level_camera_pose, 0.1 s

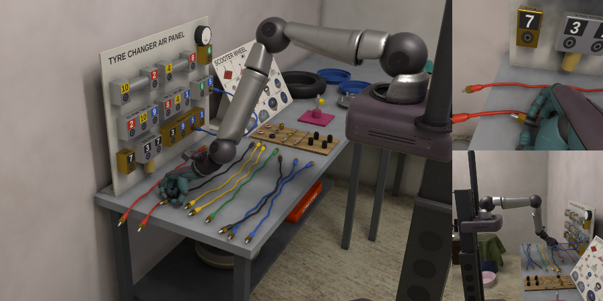R -165 815 1283, -34 88 -34, -71 0 70, 11, tips 17 28 106, 18 66 107, 6 43 74, -10 40 66, -21 39 59. Base. Camera 1616, 0 45 89, 100 -1 0
R459704571466588466429500570011t500500500i500500500m500500500r500500500l500500500 B500500500

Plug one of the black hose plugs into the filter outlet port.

R459704571466588466429500571010t500502500i500497500
